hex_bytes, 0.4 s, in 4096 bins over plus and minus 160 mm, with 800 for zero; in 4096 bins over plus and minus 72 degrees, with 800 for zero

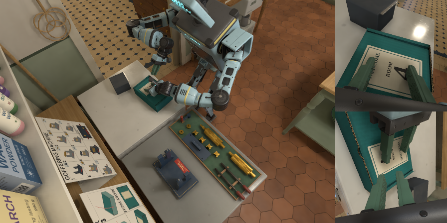R -182 959 882, -48 74 -47, -53 -67 -52, 18. L -221 1018 813, -63 55 55, 66 1 75, 55. Base. Camera 1108, -8 85 52, 100 9 0

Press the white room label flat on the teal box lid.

75C9036898D38037FD7F97FC80480180080080030C800800800
